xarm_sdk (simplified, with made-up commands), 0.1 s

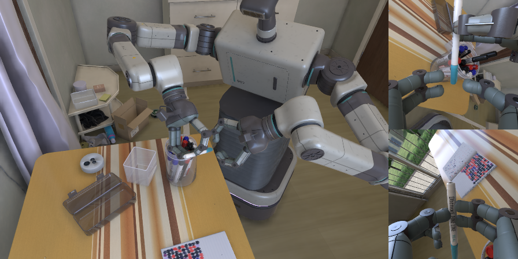R 713 42 909, 41 67 -62, 28 -74 -61, 4, tips 0 -11 129, 12 9 129, -12 9 130. L 641 63 892, 28 -74 -61, -41 -67 62, 24, tips 0 21 129, 12 -20 130, -12 -20 130. Camera 1119 280 1412, -64 -39 -66, -54 84 3
right.set_servo_cartesian([713.3, 41.7, 909.0, -135.4, -29.6, -5.0])
right.set_gripper_position(25)
right.move_thumb(0.0, -11.5, 128.7)
right.move_index(11.5, 9.4, 129.5)
right.move_middle(-11.5, 9.3, 129.6)
left.set_servo_cartesian([641.1, 62.5, 892.1, 134.5, -29.6, -5.0])
left.set_gripper_position(163)
left.move_thumb(0.0, 21.3, 129.0)
left.move_index(11.5, -20.0, 130.1)
left.move_middle(-11.5, -20.0, 130.1)

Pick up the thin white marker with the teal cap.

right.set_servo_cartesian([713.5, 41.7, 908.8, -135.4, -29.6, -5.0])
right.set_gripper_position(0)
right.move_thumb(0.0, 0.8, 121.9)
right.move_index(11.5, -2.2, 122.6)
right.move_middle(-11.5, -2.4, 122.7)
left.set_servo_cartesian([644.0, 52.7, 884.7, 135.1, -29.2, -5.8])
left.set_gripper_position(134)
left.move_thumb(0.0, 18.6, 128.5)
left.move_index(11.5, -18.0, 129.6)
left.move_middle(-11.5, -18.0, 129.6)
